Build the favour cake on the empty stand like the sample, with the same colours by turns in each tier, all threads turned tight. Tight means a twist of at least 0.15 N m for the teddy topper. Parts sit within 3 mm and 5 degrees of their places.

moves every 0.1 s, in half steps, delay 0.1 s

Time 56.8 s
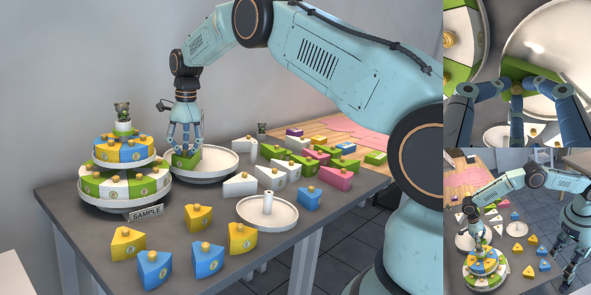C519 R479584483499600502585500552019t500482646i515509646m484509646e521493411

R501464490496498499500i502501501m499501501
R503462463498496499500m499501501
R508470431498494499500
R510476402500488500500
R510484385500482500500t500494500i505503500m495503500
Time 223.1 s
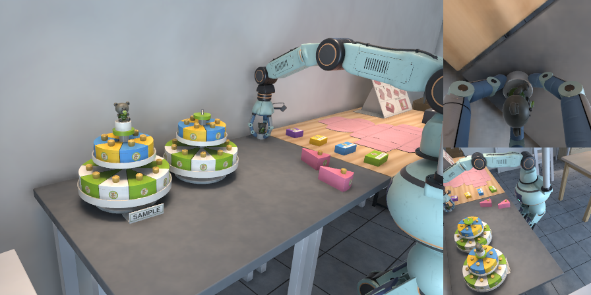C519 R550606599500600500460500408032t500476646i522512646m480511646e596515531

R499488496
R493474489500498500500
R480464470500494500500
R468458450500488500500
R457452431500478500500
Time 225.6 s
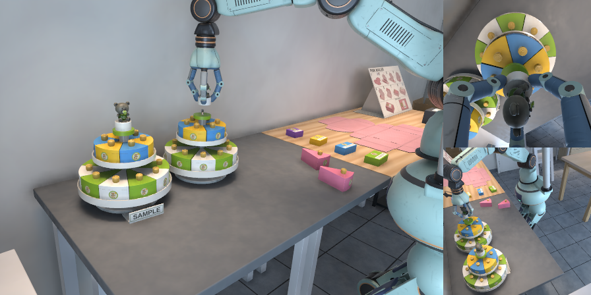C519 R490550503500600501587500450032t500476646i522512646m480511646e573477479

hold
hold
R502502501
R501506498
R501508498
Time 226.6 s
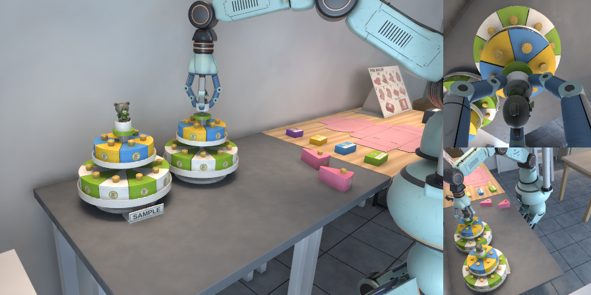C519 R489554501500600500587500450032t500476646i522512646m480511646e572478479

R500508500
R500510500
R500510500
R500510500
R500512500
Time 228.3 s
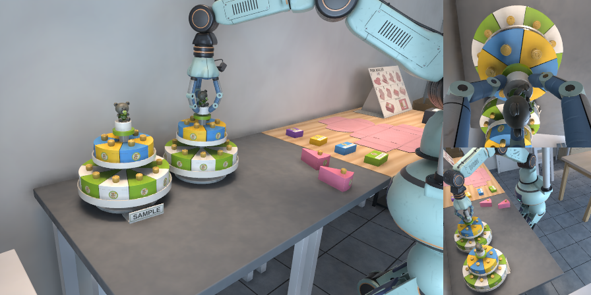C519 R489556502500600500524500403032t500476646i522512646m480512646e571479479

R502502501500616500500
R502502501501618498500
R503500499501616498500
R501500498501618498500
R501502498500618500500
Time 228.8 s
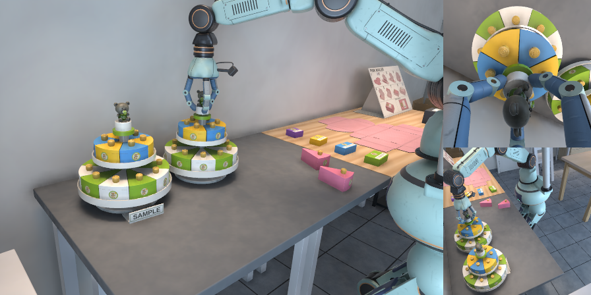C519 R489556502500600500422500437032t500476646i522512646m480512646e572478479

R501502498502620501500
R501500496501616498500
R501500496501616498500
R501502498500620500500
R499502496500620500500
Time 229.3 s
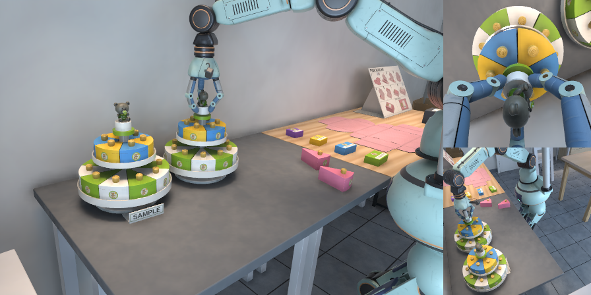C519 R490556502500600500409500541032t500476646i522512646m480512646e572478479

R499500496500618500500
R499502497500616500500
R499502497500618500500
R497500497500620500500
R497502497500618500500i483492492m515492493
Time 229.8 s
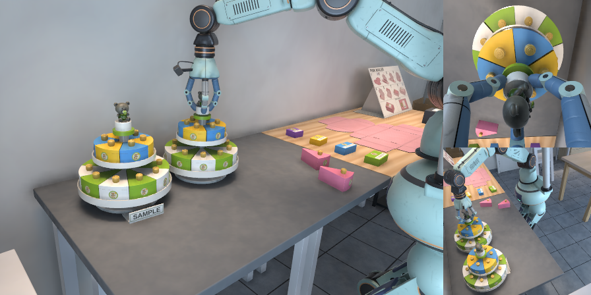C519 R490556501500600500498500600032t500476646i522513646m480512646e572478479

R496502499500618500500
R496500499500618500500
R498500499500618500500
R498502499500606500500
R498502499500590500500
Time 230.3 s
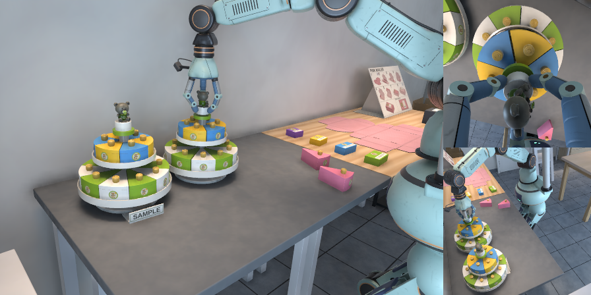C519 R489557501500600500589500545032t500477645i522513646m480512646e572478479

R498500499500562500500
R498500499500538500500t500508497i487494495m511493495
R498502499500518500500t500503499i495498499m504498499
R500502500500506500500t500499500i501501500m499501500
Rt500497500i502501500m497502500
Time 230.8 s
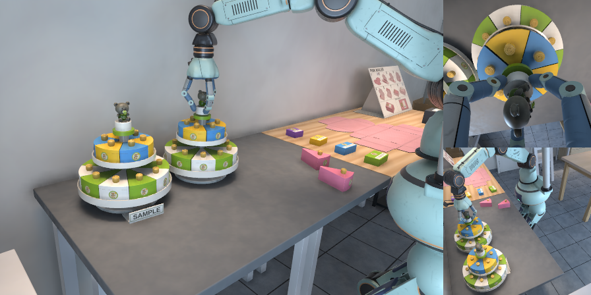C519 R489557501500600500600500494033t500476646i522513646m480512646e571479479

Rt500495500i504502500m496502500
R500500500i503502500
Rt500498500
Rt500498500m497501500
hold
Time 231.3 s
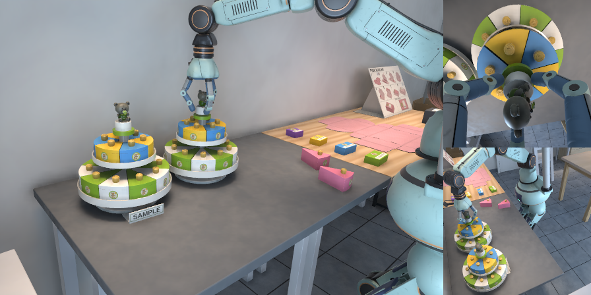C519 R489557501500600500600500494043t500471646i527515646m476515646e572479479

R500500500500474500500t500498501
R500500500500428500500
R499500502499396502500
R499500502499384502500t500499500
R502500501500382500500
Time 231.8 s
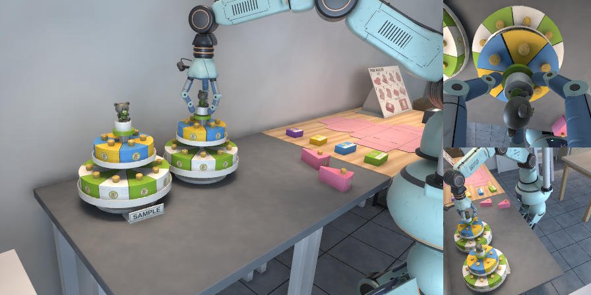C519 R489557501500600500587500550046t500469647i527516646m473515646e572478479

R502500501500384500500
R500500500498380499500
R500500500498384499500
R500500500500386500500
R500500500499382502500
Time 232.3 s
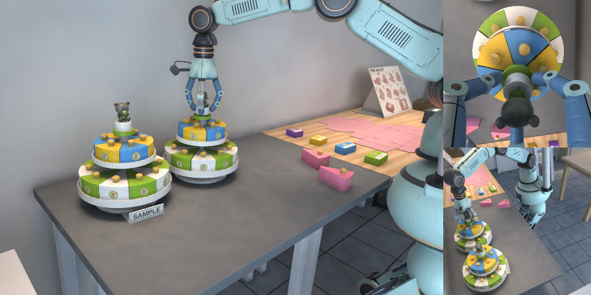C519 R489557501500600500494500600046t500468646i527516646m473515646e572479479

R500500500497382501500
R500500500500386500500
R500500500500384500500
R500500500500384500500
R500502500500384500500
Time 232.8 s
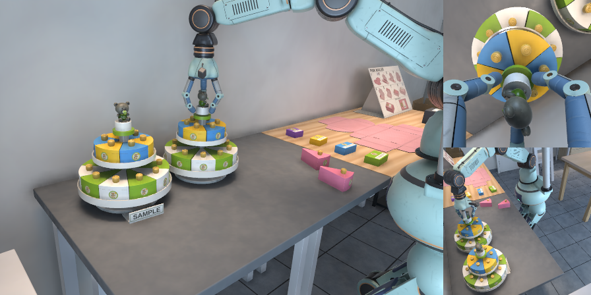C519 R489557501500600500408500539046t500468646i527516646m473515646e572478479

R500500500498384499500
R500500500498382499500
R500500500500386500500
R500500500500386500500
R500500500500384500500
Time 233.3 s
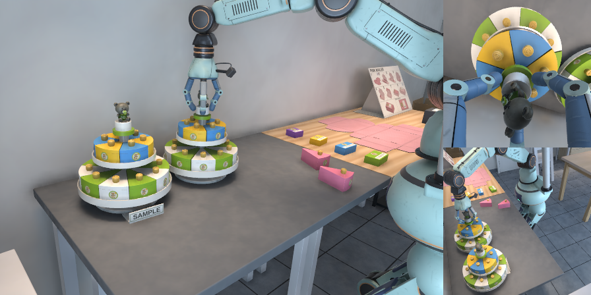C519 R489557501500600500424500436046t500468646i527516646m473515646e572478479

R500500500499384502500
R500498500499384502500
R500500500500382500500
R500502500500382500500
R500500500498384499500t500502499i497498499m503499499
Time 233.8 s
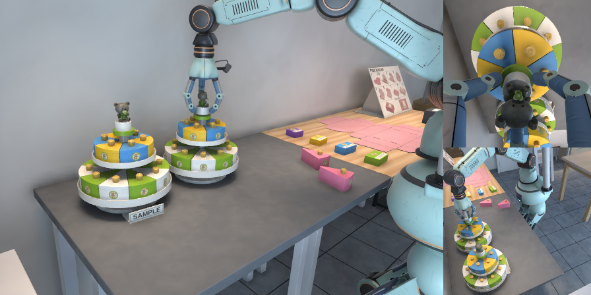C519 R489557501500600500524500403046t500468646i527516646m473515646e572478479

R500498500500384500500t500506499i493496498m507496498
R500500500500404500500t500504500i496498500m504498500
R500500500500438500500t500503501i498499501
R500500500500470500500t500503501i503501501m502499501
Rt500504501m503498501
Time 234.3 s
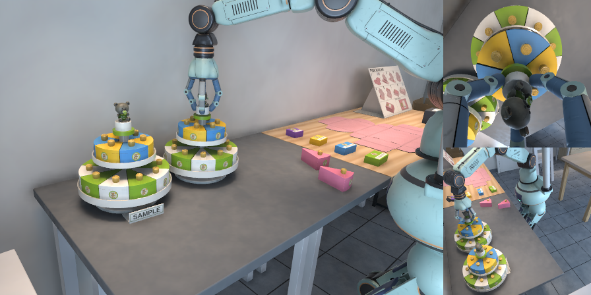C519 R489557501500600500588500452037t500473646i523514646m478513646e572479479

Rt500505500
Rt500502500i499499500m501499500
Rt500506497i492495497m507496496
R500502500500526500500t500511495i486492494m513492493
R500502500500574500500t500514494i483490493m516490492
R500500500500608500500t500509496i489494496m510493495
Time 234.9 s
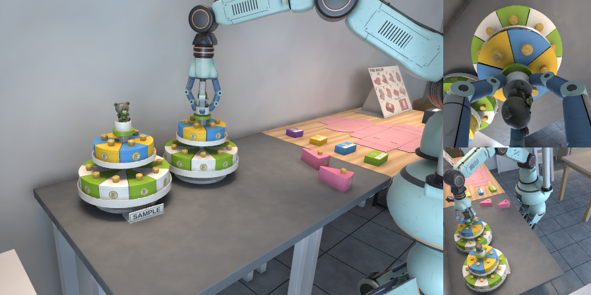C519 R489557501500600500585500447034t500476647i523513646m480512646e572479479

R500500500500616500500t500510496i488494496m511492495
R500500500500616500500t500512495i487493495m512491494
R500500500501620498500t500513495i485492494m514490493
R500500500501618498500
R501500498502616501500
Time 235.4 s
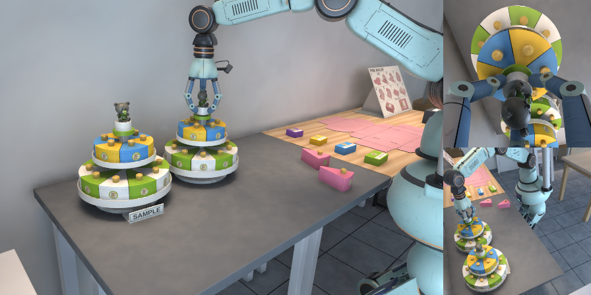C519 R489557502500600500493500400033t500476646i523513646m480512646e572479479

R501500498502620501500
R501500498500618500500
R501500498500618500500
R501500498500616500500
R501500498500616500500
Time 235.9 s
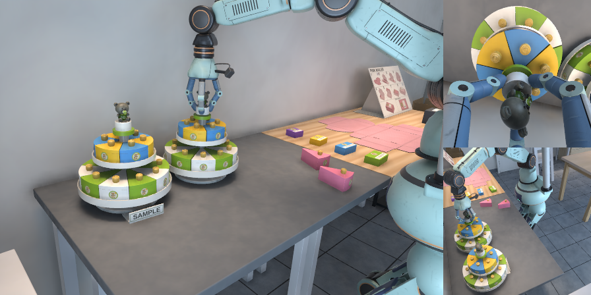C519 R489557502500600500407500463033t500475647i522513646m480511646e572478479

R501500498500618500500
R501500498501616498500
R499500497501620498500
R499500497500620500500
R499500497500618500500
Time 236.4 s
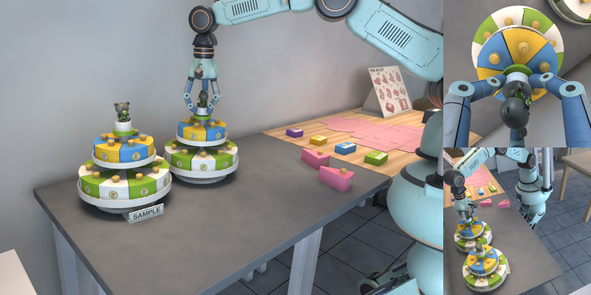C519 R489557502500600500426500567033t500476647i522513646m479511646e571479479

R499500497500618500500
R499500497500618500500
R499500497502616501500
R498500499502620501500i487491494m515489492
R498500499500618500500
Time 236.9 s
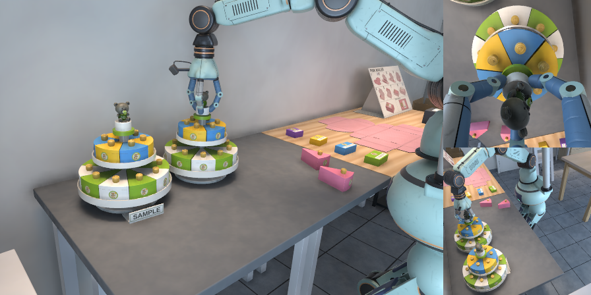C519 R490557502500600500528500596033t500476646i522514646m479512646e572478479

R498500499500618500500
R498500499500614500500
R498500499500606500500
R498500499500584500500
R498500499500552500500
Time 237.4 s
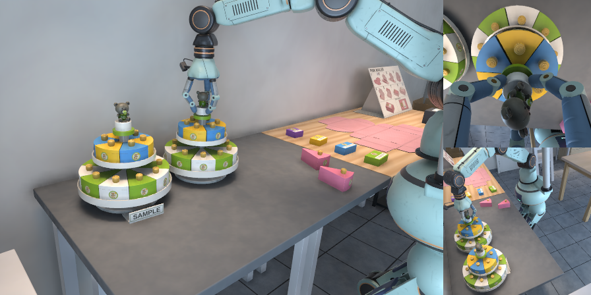C519 R489557501500600500598500520033t500476646i522513646m480512646e572478479

R498500499500526500500t500507498i493495498m508494497
R498500499500510500500t500500501i499500500m500500501
R500500500500504500500t500498500i502501500m498501500
Rt500496500i503502500m496502500
Rt500494499i505503500m494503499
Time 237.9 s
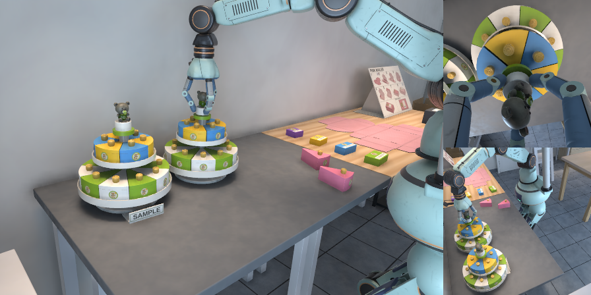C519 R489557501500600500600500493036t500475647i523514646m479513647e572478479

Ri505503500
Ri502500500
R500500500500474500500
R500500500500426500500i499499500
R500500500500392500500
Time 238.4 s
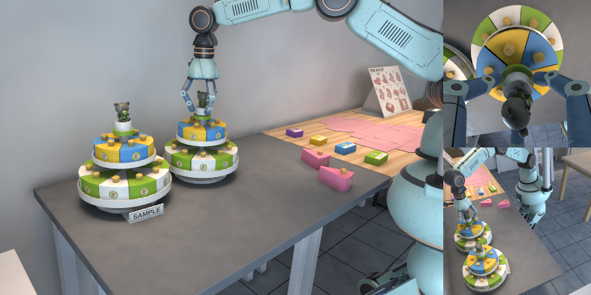C519 R489557501500600500600500501047t500469646i528516646m473516646e572478479

R500500500500384500500
R500500500500384500500
R500500500498382499500
R500498500497382501500
R500500500499384502500
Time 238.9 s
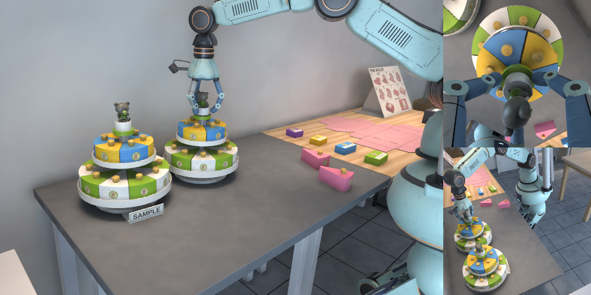C519 R489557501500600500547500588047t500469646i527516646m473516646e572479479

R500500500500384500500
R500500500500382500500
R500500500498384499500
R500500500498384499500
R500502500500382500500
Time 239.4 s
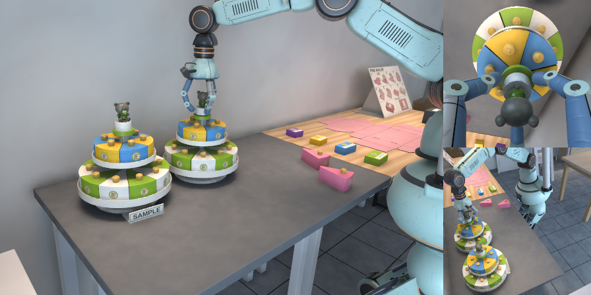C519 R489557501500600500443500582047t500469646i527516646m473516646e572478479

R500500500499384502500
R500498500498382499500
R500500500500384500500
R500502500500384500500
R500500500500384500500
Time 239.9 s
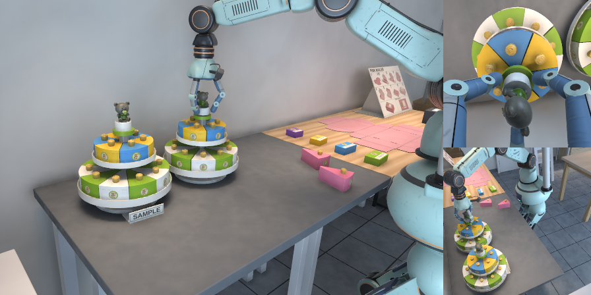C519 R489557501500600500401500485047t500469646i527516646m473516646e572478479

R500500500498382499500
R500500500498384499500
R500500500499384502500
R500498500499382502500
R500498500500384500500
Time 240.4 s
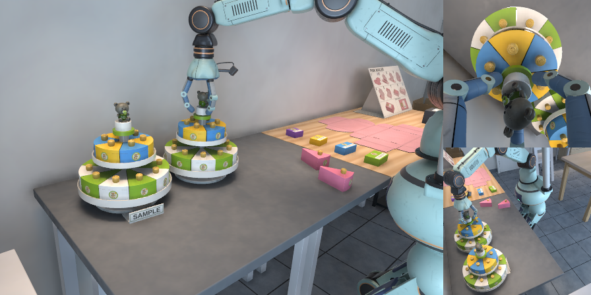C519 R489557501500600500469500405047t500469646i527516646m473516646e572478479

R500502500500384500500
R500502500500382500500t500502500i498499500m502499500
R500500500500386500500t500505498i493496498m506496498
R500500500500406500500t500505500i496498500m503498500
R500500500499438502500i497498501m503498501
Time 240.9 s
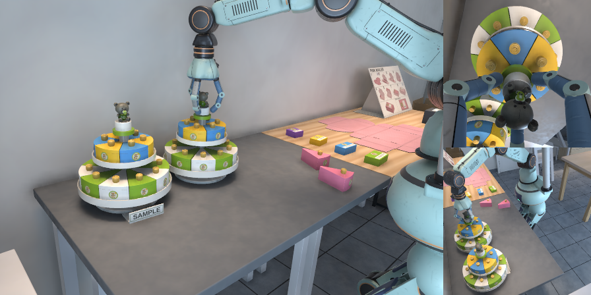C519 R489557501500600500570500429043t500470646i525515646m474515646e572479479

R500498500499470502500t500499501i498499501
R500500500500488500500t500497501i497498501m503498501
Rt500497500i495497500m504498500
Ri500499500m505497500
Rt500504499i495497498m504498498
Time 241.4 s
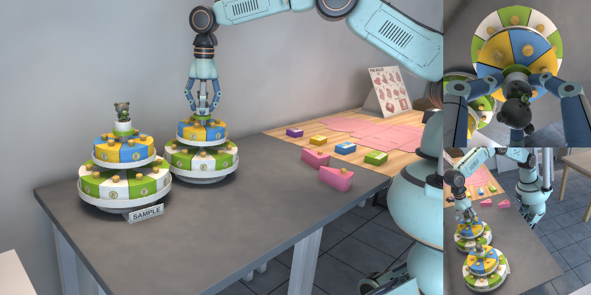C519 R489557501500600500589500454037t500470647i522513647m478513647e572478479

R500500500500524500500t500510497i489494495m510494495
R500500500500570500500t500514496i483490492m516491492
R497500501500604500500t500512495i482491491m516491491
R500500500500616500500m516491492
R500500500500620500500t500511496
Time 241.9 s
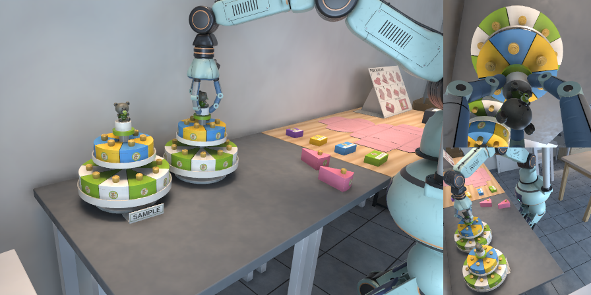C519 R489557501500600500550500413032t500475646i521512647m480512646e572478479

R500498500501620498500
R500498500501618498500
R500500500500618500500
R500498500500616500500
R500498500500620500500
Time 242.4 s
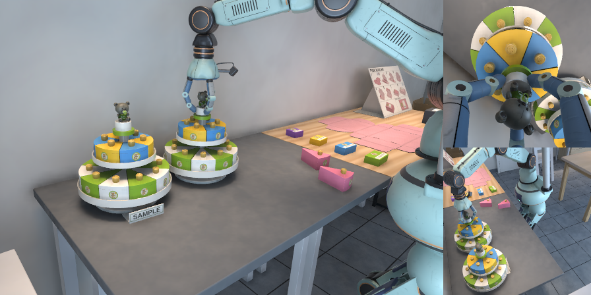C519 R489557502500600500443500418032t500474646i521511646m480511646e572479479

R501500498501618498500
R501500498501620498500m516493493
R501498498500616500500
R501498498502618501500
R501500498502620501500
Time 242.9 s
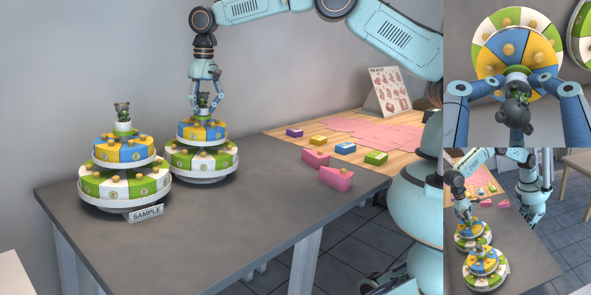C519 R489557502500600500401500515032t500474646i521512646m479511646e572479479

R501500498500620500500
R501500498500616500500
R499500497500616500500m517493492
R499500497500618500500
R499500497500620500500
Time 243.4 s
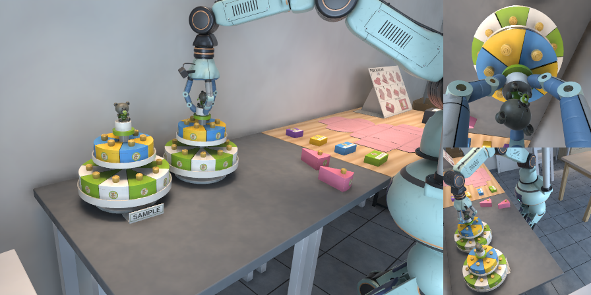C519 R489557502500600500471500596032t500475646i520512646m479512646e572478479

R499500497500616500500
R498500499500618500500
R498500499500620500500
R498500499502618501500
R498500499503616499500
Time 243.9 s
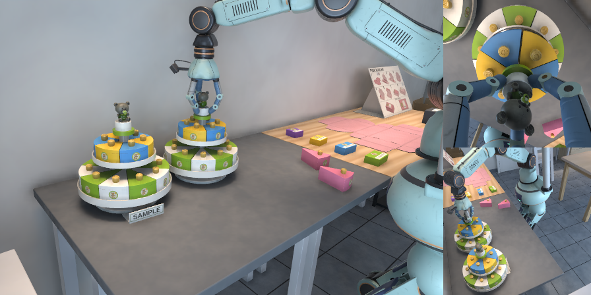C519 R489557501500600500573500568032t500475646i521512646m479512646e572479479

R498500499501608498500
R498500499500588500500
R500498500500556500500
R500498500500528500500t500505498i491494496m510496496
R500500500500512500500t500501500i499500500m501500500
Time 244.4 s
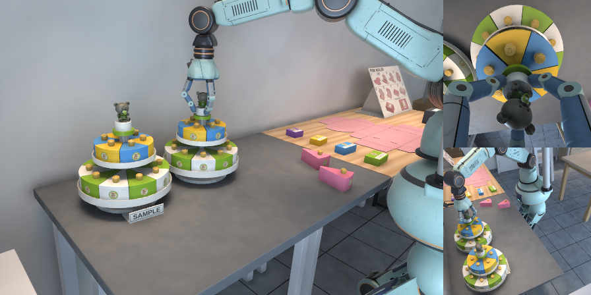C519 R489557501500600500600500497032t500475646i521512646m480512646e572479479

Rt500498500i501501500m498501500
Rt500496500i503502500m496502500
R500500500t500496500i503502500m496502500
hold
Ri503502500m497501500
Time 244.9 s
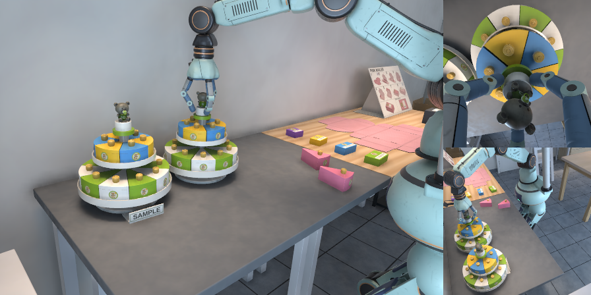C519 R489557501500600500600500494041t500471646i525514647m476515647e572479479

R500500500500478500500t500499500m497501500
R500500500500432500500
R500500500500398500500t500499501
R500500500499386502500
R500500500499384502500t500499500
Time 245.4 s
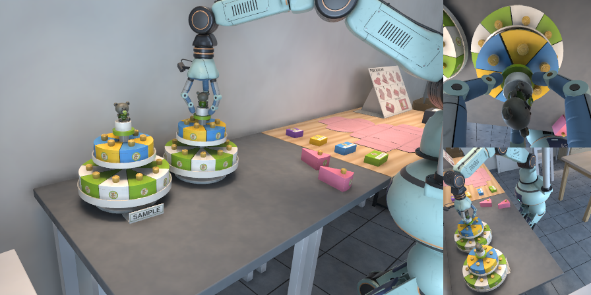C519 R489557501500600500588500548046t500469647i527516647m473516647e572479479

R500500500500384500500
R500500500500384500500
R500500500498384499500
R500500500498384499500
R500500500500382500500
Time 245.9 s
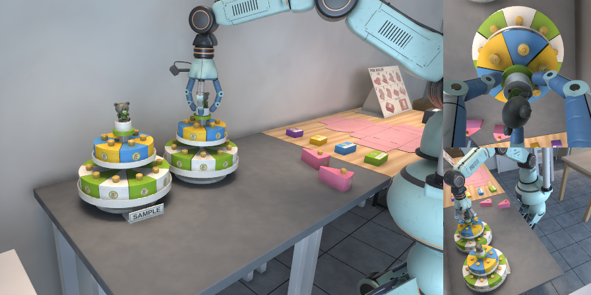C519 R489557501500600500497500600047t500469646i527516647m473516647e572478479

R500500500499382502500
R500500500498382499500
R499500502498382499500
R500500500500386500500
R500500500499386502500
